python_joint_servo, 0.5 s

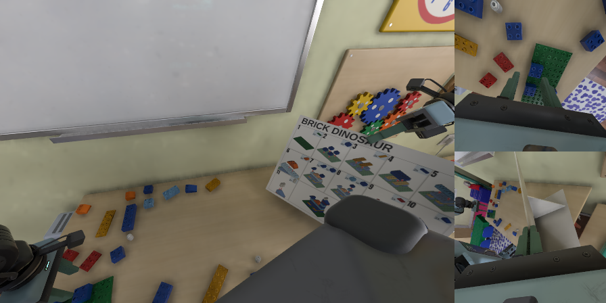R joints 145 117 -90 101 -54 98 -15, 289 -553 320, 43 59 -68, 32 -81 -49, 3. L joints 105 58 -95 118 -101 81 -33, 428 268 79, -1 0 -100, -100 6 1, 43. Torso joints 426. Base. Camera 178 -40 564, 67 -36 -65, -47 -88 0
right.servo_j([2.524, 2.039, -1.568, 1.760, -0.950, 1.708, -0.256])
right.gripper.move(0.003)
left.servo_j([1.825, 1.013, -1.657, 2.055, -1.756, 1.409, -0.571])
left.gripper.move(0.043)
torso.move(0.426)
base.move(0.000, 0.000, 0.000)

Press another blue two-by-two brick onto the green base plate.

right.servo_j([2.524, 2.040, -1.565, 1.764, -0.946, 1.709, -0.249])
right.gripper.move(0.000)
left.servo_j([1.824, 1.018, -1.657, 2.057, -1.756, 1.406, -0.574])
base.move(0.010, -0.033, -0.029)
